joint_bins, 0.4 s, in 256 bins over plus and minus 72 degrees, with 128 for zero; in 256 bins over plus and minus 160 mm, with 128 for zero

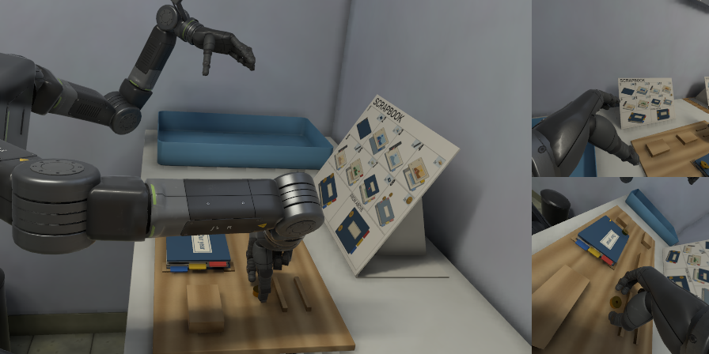R joints 103 51 -97 65 131 -79 -82, 564 -310 34, 1 1 -100, -1 100 1, 42, tips 15 18 124, 24 75 125, 6 75 125, -10 40 66, -22 39 59. L joints 64 42 3 101 76 -87 38, 548 281 292, 21 -72 -66, -96 -3 -28, 96, tips 15 12 123, 21 -106 124, 4 -106 125, -13 -107 122, -28 -104 102. Torso joints 184. Base. Camera 405 -1064 521, 18 92 -36, 98 -16 10

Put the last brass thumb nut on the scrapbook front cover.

127 128 128 128 128 129 127 105 128 130 128 128 125 128 128 126 127 128 128 128 128 128 128 128 128 128 128 128 128 128 255 128 128 128 128 128 128 128 128 128 128 128 128 128 128 128 128 128 128 128
